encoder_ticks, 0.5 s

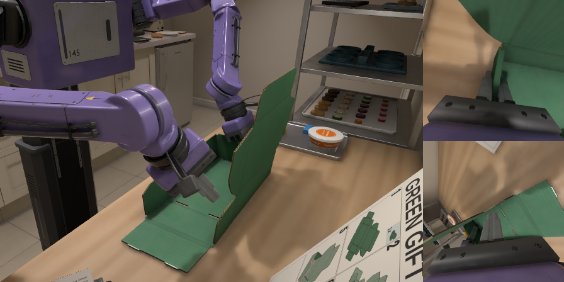R joints 68 49 110 79 80 73 29, 630 -200 113, 25 55 -80, -37 -70 -60, 0. L joints 111 16 40 96 59 47 81, 587 105 30, 48 2 -88, 4 -100 0, 13. Torso joints 817. Base. Camera 868 -621 443, -45 79 -43, 86 51 4
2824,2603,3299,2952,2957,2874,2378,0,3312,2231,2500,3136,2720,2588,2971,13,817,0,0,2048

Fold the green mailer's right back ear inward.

2831,2400,3283,2545,3073,2989,1905,0,3305,2222,2495,3132,2693,2590,3000,3,816,0,0,2048
